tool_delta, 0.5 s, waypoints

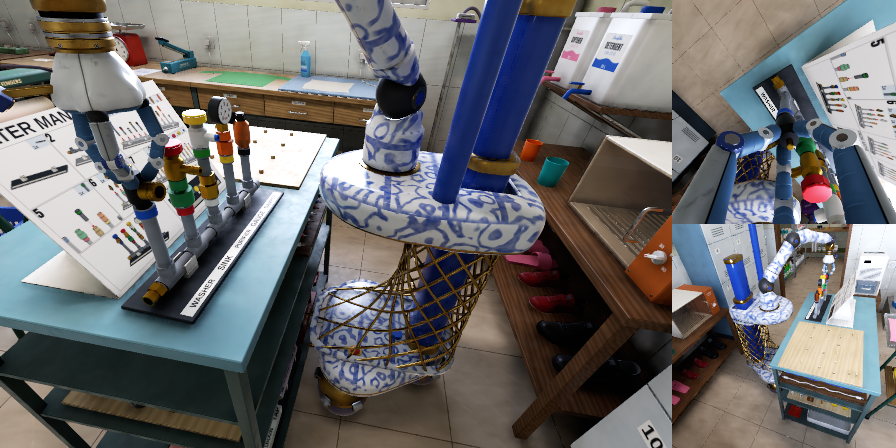R -265 203 379, 1 100 0, -32 0 95, 18, tips 0 -12 146, 18 10 147, -15 8 147. Base. Camera 1235, 3 58 82, 100 -6 0

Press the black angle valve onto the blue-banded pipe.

R500500495499500500485t500514493i477490488m523490487 B500500500
